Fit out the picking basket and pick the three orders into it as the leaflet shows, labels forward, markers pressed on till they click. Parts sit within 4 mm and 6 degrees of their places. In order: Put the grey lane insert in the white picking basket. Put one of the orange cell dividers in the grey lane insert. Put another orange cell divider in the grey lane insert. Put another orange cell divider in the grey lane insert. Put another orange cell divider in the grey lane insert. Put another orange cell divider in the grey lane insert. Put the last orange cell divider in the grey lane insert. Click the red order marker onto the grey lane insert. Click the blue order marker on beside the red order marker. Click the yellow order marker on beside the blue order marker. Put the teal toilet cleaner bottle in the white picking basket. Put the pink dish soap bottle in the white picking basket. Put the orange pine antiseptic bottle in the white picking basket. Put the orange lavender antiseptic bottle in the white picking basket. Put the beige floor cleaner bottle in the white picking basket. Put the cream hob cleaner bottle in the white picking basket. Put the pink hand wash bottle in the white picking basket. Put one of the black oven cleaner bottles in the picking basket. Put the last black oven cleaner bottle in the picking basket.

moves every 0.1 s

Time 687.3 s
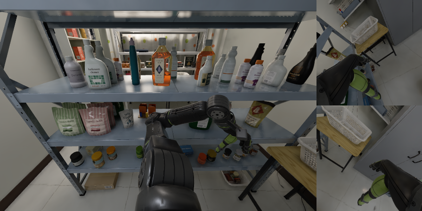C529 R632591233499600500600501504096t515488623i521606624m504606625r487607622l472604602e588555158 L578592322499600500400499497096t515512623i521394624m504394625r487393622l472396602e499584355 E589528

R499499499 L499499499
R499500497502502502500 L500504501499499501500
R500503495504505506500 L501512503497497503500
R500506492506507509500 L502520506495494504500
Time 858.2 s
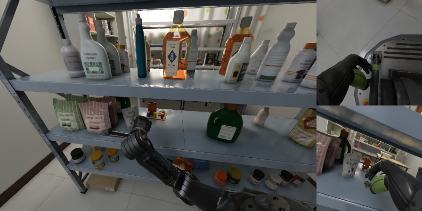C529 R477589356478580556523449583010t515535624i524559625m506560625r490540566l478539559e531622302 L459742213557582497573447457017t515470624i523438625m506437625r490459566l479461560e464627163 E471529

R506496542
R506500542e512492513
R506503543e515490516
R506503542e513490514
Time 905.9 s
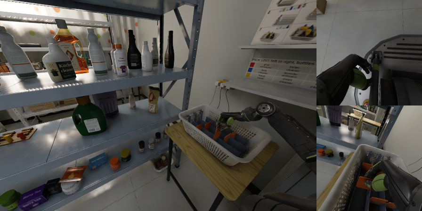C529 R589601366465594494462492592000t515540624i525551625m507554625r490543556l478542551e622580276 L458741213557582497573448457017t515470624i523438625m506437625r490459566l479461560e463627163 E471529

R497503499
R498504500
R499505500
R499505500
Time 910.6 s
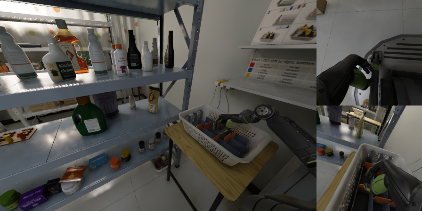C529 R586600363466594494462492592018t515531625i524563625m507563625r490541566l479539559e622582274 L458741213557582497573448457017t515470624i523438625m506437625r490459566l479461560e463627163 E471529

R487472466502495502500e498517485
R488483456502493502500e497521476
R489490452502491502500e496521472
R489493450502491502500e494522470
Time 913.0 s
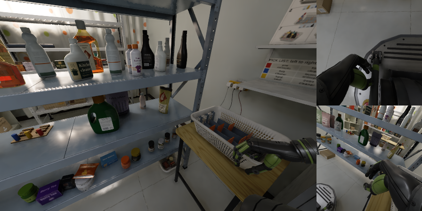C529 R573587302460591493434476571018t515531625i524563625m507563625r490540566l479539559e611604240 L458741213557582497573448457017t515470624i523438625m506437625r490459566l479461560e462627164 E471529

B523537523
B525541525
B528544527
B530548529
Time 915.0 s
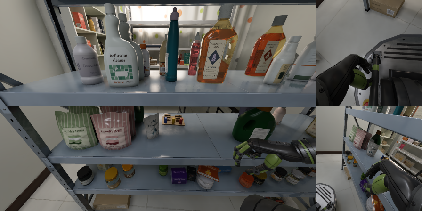C529 R574587301460591493434476571018t515531625i524563625m507563625r490540566l479539559e612604239 L458741213557582497573448457017t515470624i523438625m506437625r490459566l479461560e463627163 E471529

B529547528
B527543526
B525540524
B522536522
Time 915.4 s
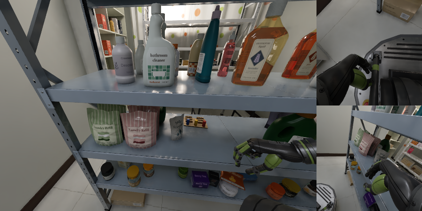C529 R574587301460591493434476571018t515531625i524563625m507563625r490540566l479539559e612604239 L458741213557582497573448457017t515470624i523438625m506437625r490459566l479461560e463627163 E471529

B519531519
B517528516
B515523513
B512518511
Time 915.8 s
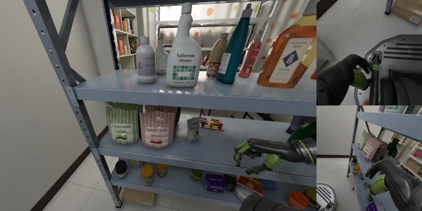C529 R574587301460591493434476571018t515531625i524563625m507563625r490540566l479539559e612604239 L459741213557582497573447457017t515470624i523438625m506437625r490459566l479461560e463627164 E471529

B508513509
B505508505
hold
hold
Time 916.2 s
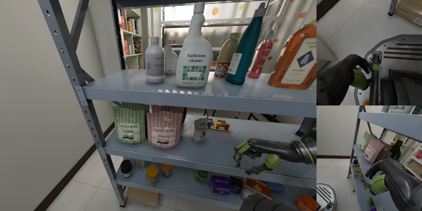C529 R574587301460591493434476571018t515531625i524563625m507563625r490540566l479539559e612604239 L459741213557582497573447457017t515470624i523438625m506437625r490459566l479461560e463627163 E471529

hold
hold
hold
hold
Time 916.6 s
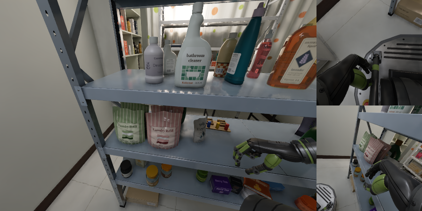C529 R574587302460591493434476571018t515531625i524563625m507563625r490540566l479539559e612604240 L458741213557582497573448457017t515470624i523438625m506437625r490459566l479461560e463627164 E471529

hold
hold
R506504502500505500500t500491500i500509500m500509500
R514509503500511500500
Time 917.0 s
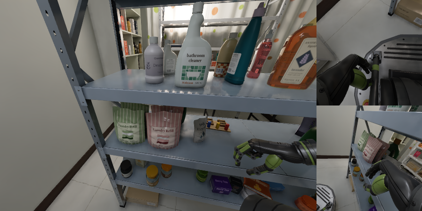C529 R576588302459591495438476575026t515526625i524567625m507568625r490540566l479539559e611604238 L458741213557582497573448457017t515470624i523438625m506437625r490459566l479461560e463627163 E471529

R520512503500516500500
R524514504500518500500
R525515505500518500500
R525516505500519499500
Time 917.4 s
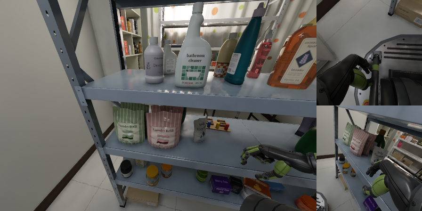C529 R587595305459591506460476589035t515522625i524572625m507572625r490540566l479539559e605609231 L458741213557582497573448457017t515470624i523438625m506437625r490459566l479461560e463627164 E471529

R524516505500519499500
R525515506500519499500
R525515511500518499500
R525515518500518500500
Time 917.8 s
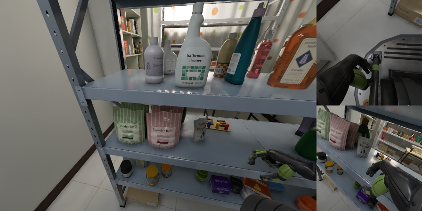C529 R599602309463591518487476596036t515522625i524572625m507572625r490540566l479539559e599612226 L458741213557582497573448457017t515470624i523438625m506437625r490459566l479461560e463627164 E471529

R522511527500515500500
R519508534500511499500
R514505539500506499500
R510502542500503499500
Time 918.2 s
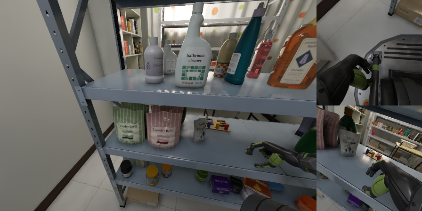C529 R607606325465591522501476597036t515522625i524572625m507572625r490540566l479539559e602613233 L458741213557582497573448457017t515470624i523438625m506437625r490459566l479461560e463627164 E471529

R507499543500502499500
R506498543
R506498543
R505499542
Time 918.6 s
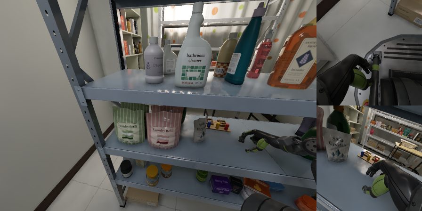C529 R611606343466591523502477597036t515522625i524572625m507572625r490540566l479539559e609609247 L458741213557582497573448457017t515470624i523438625m506437625r490459566l479461560e463627163 E471529

R505499543
R506498543
R506498543
R505498543
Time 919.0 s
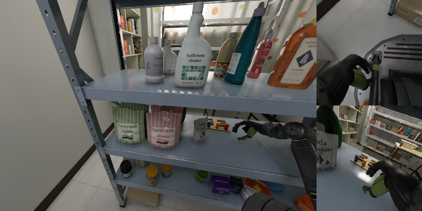C529 R614606362466591523502477597036t515522625i524572625m507572625r490540566l479539559e614604262 L458741213557582497573448457017t515470624i523438625m506437625r490459566l479461560e463627163 E471529

R505498542
R505498541
R505498537
R504498530
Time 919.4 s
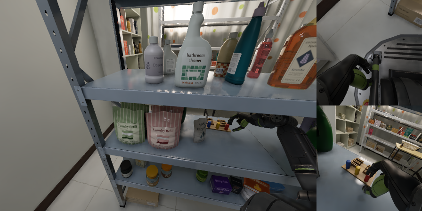C529 R617606378466591523502477597036t515522625i524572625m507572625r490540566l479539559e616596276 L458741213557582497573448457017t515470624i523438625m506437625r490459566l479461560e462627163 E471529

R501498517
hold
hold
R499499500
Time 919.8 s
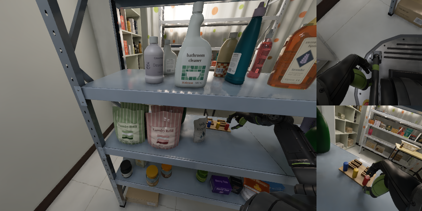C529 R617605381466591523502476597036t515522625i524572625m507572625r490540566l479539559e616594279 L458741213557582497573448457017t515470624i523438625m506437625r490459566l479461560e462627163 E471529

R499500501499500500500
R498501505497500500500
R497503509495499500500
R496504510493499500500
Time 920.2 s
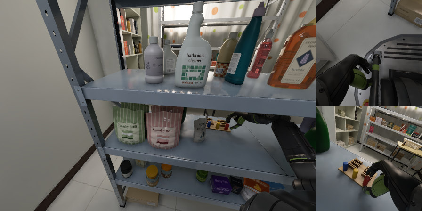C529 R617607383465592518501482598036t515522625i524572625m507572625r490540566l479539559e616592282 L458741213557582497573448457017t515470624i523438625m506437625r490459566l479461560e462627163 E471529

R497504510492500500500
R498505509493500499500
R498506507495500499500
R498508505497500500500
